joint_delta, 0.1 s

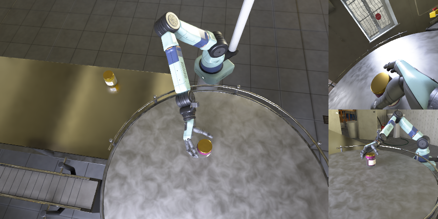R joints 21 52 72 101 -16 -4 40, 498 441 255, -22 90 -38, 97 24 0, 96, tips 15 -13 123, 21 106 124, 3 106 125, -13 107 122, -28 104 102. Camera 766 580 1223, -22 -38 -90, -81 59 -5

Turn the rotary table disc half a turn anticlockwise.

R511446534458507599503500t500500500i500500500m500500500r500500500l500500500
